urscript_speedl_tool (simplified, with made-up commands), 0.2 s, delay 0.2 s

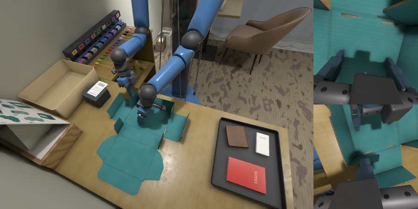R -194 628 533, 10 95 -28, -42 -21 -88, 0. L -129 705 438, -24 97 10, 40 0 92, 93. Base. Camera 1543, -6 81 58, 100 8 0

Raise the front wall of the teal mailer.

right: speedl(in_tool([-0.003, 0.043, 0.024, 0.00, 0.00, 0.00]), a=5)
right: rq_move(255)
left: speedl(in_tool([0.000, 0.000, 0.000, 0.00, 0.00, 0.00]), a=5)
left: rq_move(1)
set_base([0.000, 0.000, 0.00])
